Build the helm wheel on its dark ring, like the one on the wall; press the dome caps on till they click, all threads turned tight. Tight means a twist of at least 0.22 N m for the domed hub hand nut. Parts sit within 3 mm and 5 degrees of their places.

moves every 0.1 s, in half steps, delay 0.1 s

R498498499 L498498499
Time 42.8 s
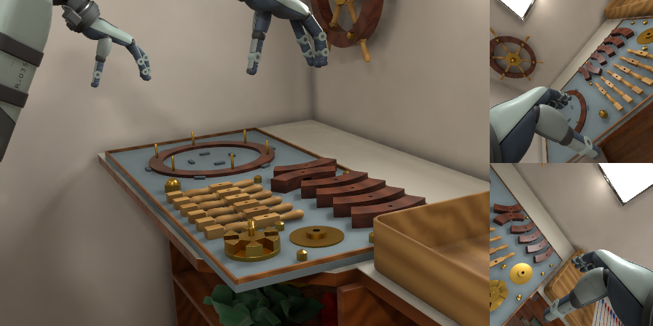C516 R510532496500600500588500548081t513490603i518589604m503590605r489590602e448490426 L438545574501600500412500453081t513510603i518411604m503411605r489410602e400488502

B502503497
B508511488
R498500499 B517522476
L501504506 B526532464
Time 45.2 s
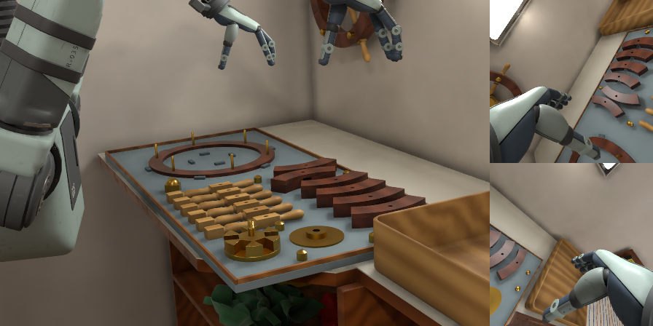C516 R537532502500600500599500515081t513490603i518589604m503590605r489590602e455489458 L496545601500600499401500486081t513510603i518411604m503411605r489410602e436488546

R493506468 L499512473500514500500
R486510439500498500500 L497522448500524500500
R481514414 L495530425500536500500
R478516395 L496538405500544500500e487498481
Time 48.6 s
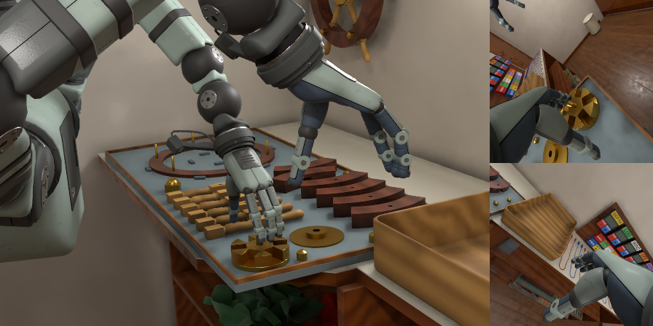C516 R521548415500600500598500521081t513490603i518589604m503590605r489590602e442521389 L494593502500600500452500588081t513510603i518411604m503411605r489410602e445492548

L503458484e486490514
R496498502 L508456468e493494512
L515488458500498500500e517510496
L515526458e540526489
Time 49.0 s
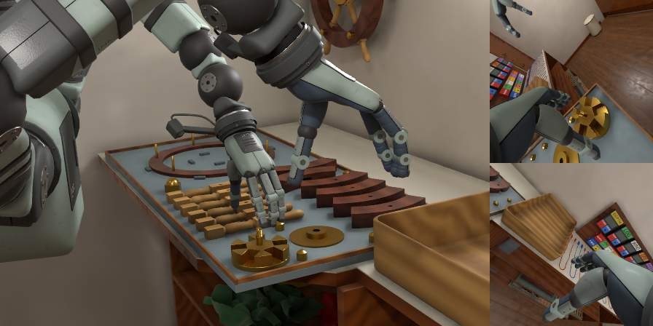C516 R520547416500600500598500521081t513490603i518589604m503590605r489590602e442521389 L496586496500600500452500588081t513510603i518411604m503411605r489410602e444492549

L509540474e542528491
L502532491
L497516500
L495506503
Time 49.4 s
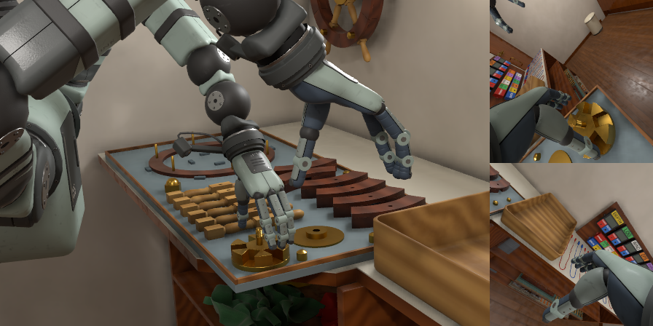C516 R521548415500600500598500521081t513490603i518589604m503590605r489590602e442521389 L498593493500600500452500588081t513510603i518411604m503411605r489410602e449496548

hold
hold
L502504501
L502510504
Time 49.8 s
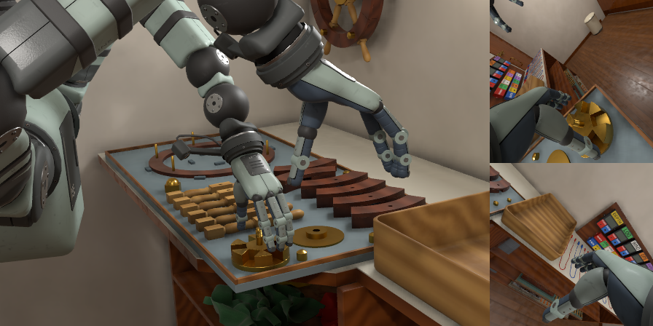C516 R521548415500600500598500521081t513490603i518589604m503590605r489590602e442521389 L498594493500600500452500588081t513510603i518411604m503411605r489410602e450496548

L502518504
L499522502
L499520502
L497514503
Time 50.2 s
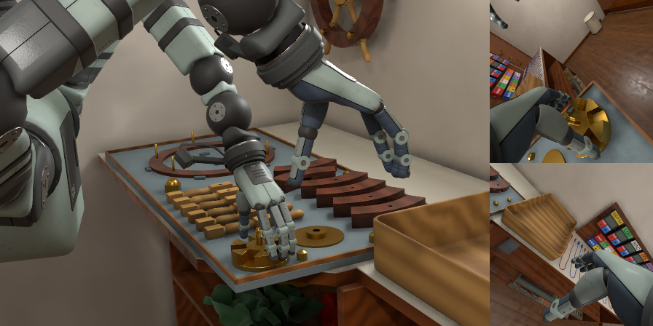C516 R521548415500600500598500521081t513490603i518589604m503590605r489590602e442521389 L498598493500600500452500588081t513510603i518411604m503411605r489410602e452498547

L497508503
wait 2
L497498500
Lt500499501i500502501m500502500r500502500
Lt500496501i500505501m500505500r500505500
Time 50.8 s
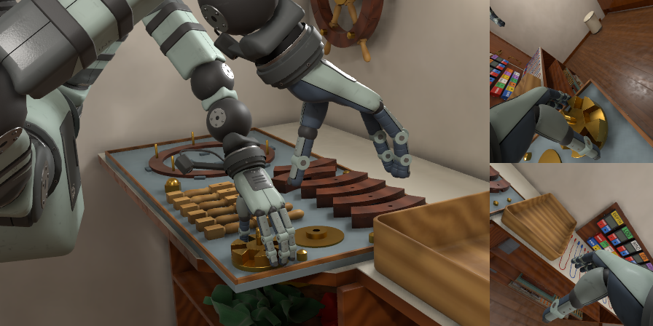C516 R521548415500600500598500521081t513490603i518589604m503590605r489590602e442521389 L498599493500600500452500588081t513510603i518411604m503411605r489410602e453499547

Lr500505500
Lt500494501i500505501m500505500r500505500
Lt500493500i500505500m500505500r500505500
Lt500494500i500505500m500505500r500505500
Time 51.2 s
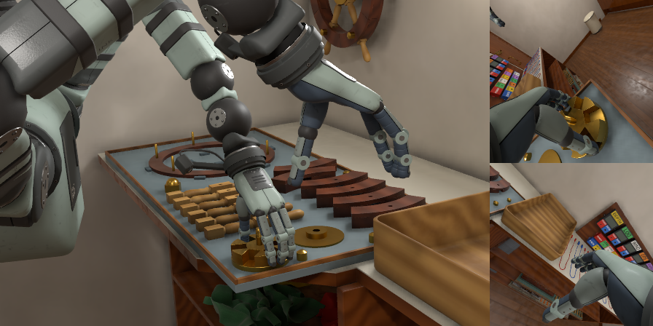C516 R521548415500600500598500521081t513490603i518589604m503590605r489590602e442521389 L498599493500600500452500588074t513503605i518418606m503417605r490417602e453499547

Lt500495500i500500499m500505500r500505500
Lt500495500i500498500m500505500r500505500
Lt500494500m500505500r500505500
Lt500495500m500505500r500505500
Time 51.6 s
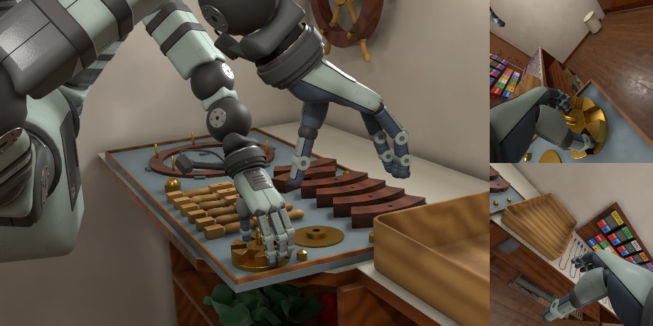C516 R521548415500600500598500521081t513490603i518589604m503590605r489590602e442521389 L498599493500600500452500588065t513497604i518417605m504423605r490422602e453499547

Lt500495500m500505500r500500501
Lt500495500m500505500r500499500
Lt500495500m500505500
Lt500496500m500505500
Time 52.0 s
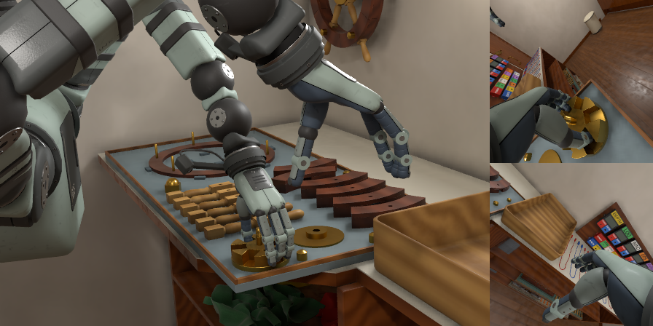C516 R521548415500600500598500521081t513490603i518589604m503590605r489590602e442521389 L498599493500600500452500588056t513492604i518417605m504429605r489421602e453499547

L499498502t500496500m500505500
Lt500501500m500505500
Lm500505500
Lm500505500
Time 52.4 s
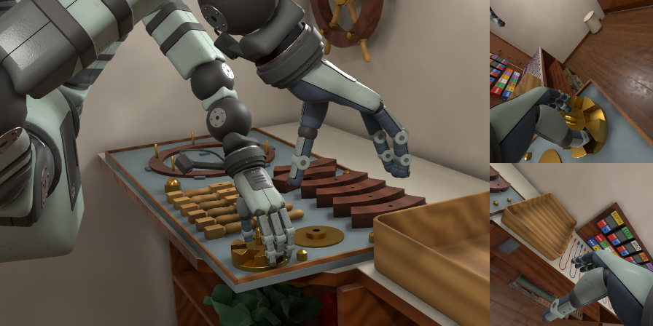C516 R521548415500600500598500521081t513490603i518589604m503590605r489590602e442521389 L498599493500600500452500588053t513491604i518417605m504435605r489421602e453499547

Lm500505500
Lm500505500
Lm500505500
Lm500505500
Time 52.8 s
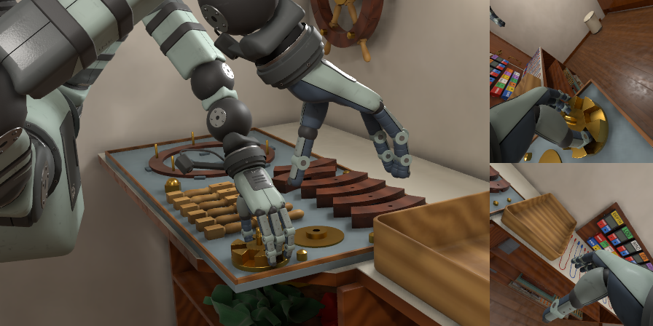C516 R521548415500600500598500521081t513490603i518589604m503590605r489590602e442521389 L498599493500600500452500588051t513492604i518417605m504441605r489421602e453499547

Lm500505500
Lt500491500i500505501m500502499r500502500
Lt501474496i499515502m500506497r500504500
Lt503460488i499525501m500511495r500506500
Lt504458485i499526500m500513495r500507500
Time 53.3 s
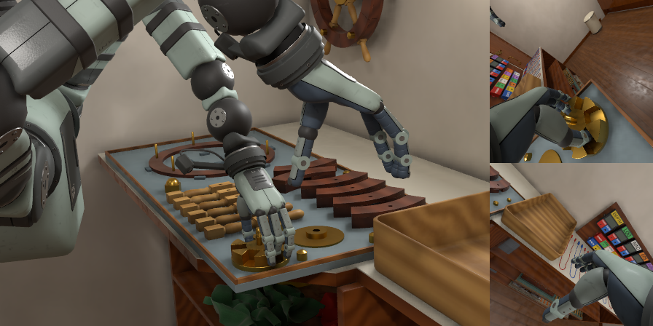C516 R521548415500600500598500521081t513490603i518589604m503590605r489590602e442521389 L498599493500600500452500588046t513489605i518419606m503442605r489422602e453499547

Li499527499m500514495r501508500
Lt504459484
L499498502
Lt503458484
hold
L499496502
L499482504
L497466510
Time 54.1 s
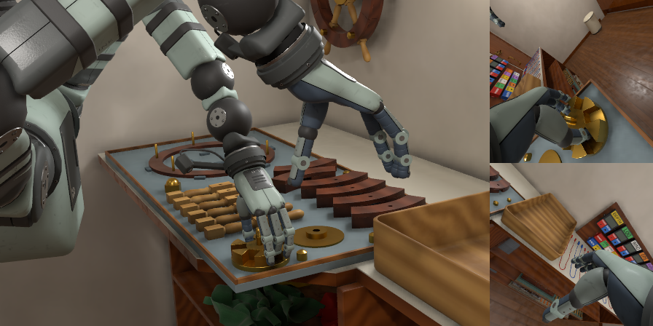C516 R521548415500600500598500521081t513490603i518589604m503590605r489590602e442521389 L498599493500600500452500588044t513489605i518420606m502443605r489423602e453498547

L493446533
L486432564498502499500
L482442597500504497500
L478462617501506498500
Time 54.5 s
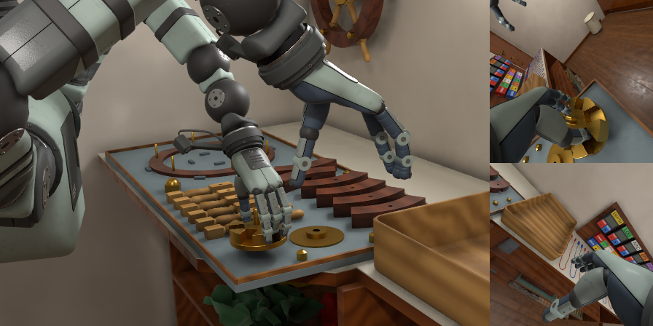C516 R521548415500600500598500521081t513490603i518589604m503590605r489590602e441521389 L497589502500600499453501588044t513489605i517420606m502443605r489424602e444492558

L476482626502506501500
L477488624502506501500
L477490624500506500500
L477490624500506500500
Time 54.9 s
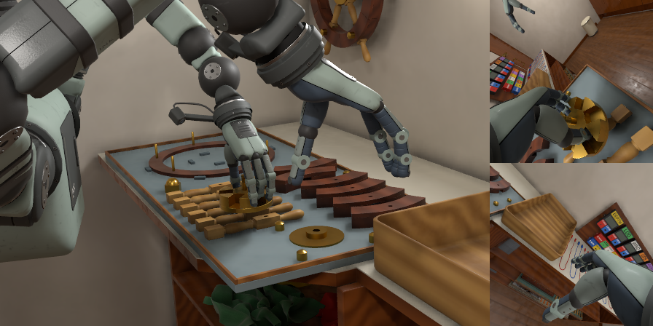C516 R521548416500600500598500521081t513490603i518589604m503590605r489590602e442521389 L492586528500600500456500590044t513489605i517421606m502443605r489424602e436490576

L476492629
L475492627502506501500
L477492627503506500500
L477490627501506498500
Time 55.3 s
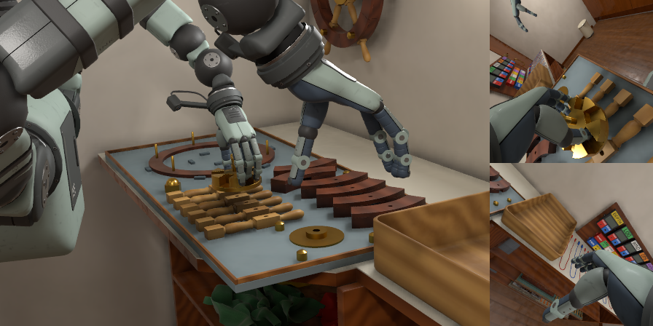C516 R521547416500600500598500521081t513490603i518589604m503590605r489590602e441521389 L487586554500600499460501592044t513489605i517421606m502443605r489424602e426492590

L476490626502506501500
L476490626502506501500t501458484i499525499m502513495
L479490625503506500500
L479490625503506500500e502514520
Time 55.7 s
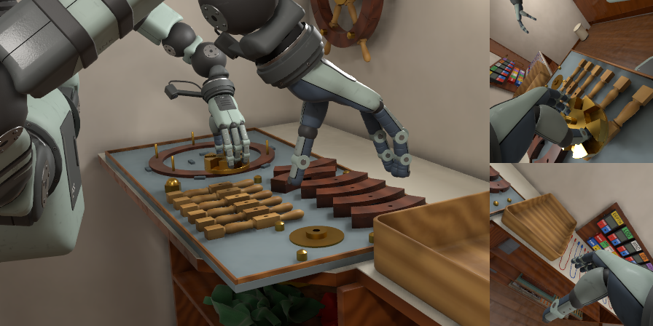C516 R521547416500600500598500521081t513490603i518589604m503590605r489590602e442521389 L483586580500600499464501593044t513489605i518421606m503443605r489424602e419495598

L479490625502506501500e524512509
L477490624502506501500e528520516
L476490626503506500500
L477492624
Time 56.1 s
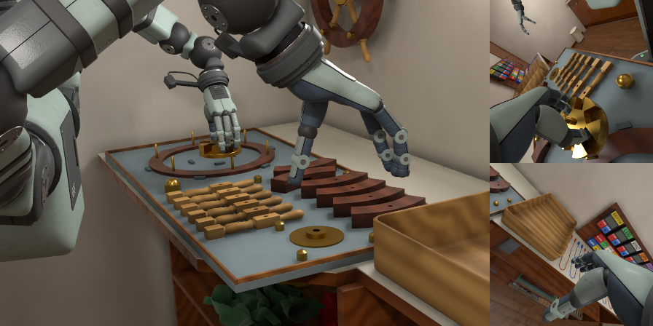C516 R521548416500600500598500521081t513490603i518589604m503590605r489590602e442521389 L478585606500600499468501595044t513489605i518421606m504443605r489424602e422500603

L476494626501504498500
L477502619500506500500
L480520605
L486536582503504500500
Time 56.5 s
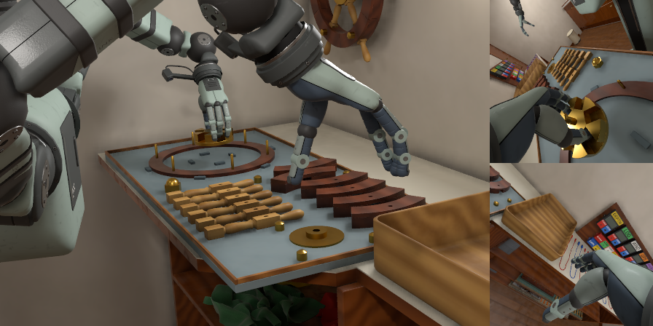C516 R521547416500600500598500521081t513490603i518589604m503590605r489590602e442521389 L473586632500600499472501596044t513489605i518421606m504443605r489424602e421513616

L493538546
L497528516
L498512499
hold
